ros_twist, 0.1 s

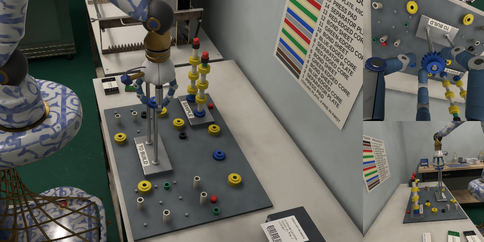R 445 -148 286, 1 1 -100, 12 99 1, 38, tips 0 -22 144, 34 19 146, -18 9 147. Base. Camera 313 -898 913, 19 72 -67, 97 -22 4

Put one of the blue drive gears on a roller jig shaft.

twist: {linear: {x: -0.002, y: -0.004, z: -0.103}, angular: {x: 0.70, y: -0.09, z: 0.00}}
gripper: {position: 0.022}
thumb: {thumb_x: 0.000, thumb_y: 0.000, thumb_z: 0.000}
index: {index_x: 0.000, index_y: 0.000, index_z: 0.000}
middle: {middle_x: 0.000, middle_y: 0.000, middle_z: 0.000}
cmd_vel: {linear: {x: 0.000, y: 0.000}, angular: {z: 0.00}}
